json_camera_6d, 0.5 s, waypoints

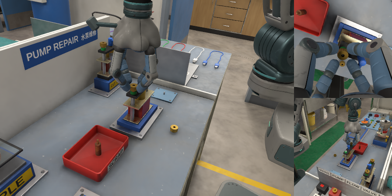R -32 -40 549, -7 84 54, 74 -32 60, 28, tips 0 -24 158, 23 0 158, 0 24 157, -24 0 157. Camera 408, 7 -84 -54
{"arm": {"position": [-0.032, -0.040, 0.549], "rotation": [-0.674, -0.440, 0.594, 0.735, -0.318, 0.599], "gripper": 0.028, "thumb": [0.000, -0.024, 0.158], "index": [0.023, 0.000, 0.158], "middle": [0.000, 0.024, 0.157], "ring": [-0.024, 0.000, 0.157]}}

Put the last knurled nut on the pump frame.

{"arm": {"position": [0.014, -0.068, 0.527], "rotation": [-0.959, -0.211, 0.191, 0.274, -0.499, 0.822], "gripper": 0.028, "thumb": [0.000, -0.023, 0.158], "index": [0.024, 0.000, 0.158], "middle": [0.000, 0.023, 0.157], "ring": [-0.024, 0.000, 0.157]}}
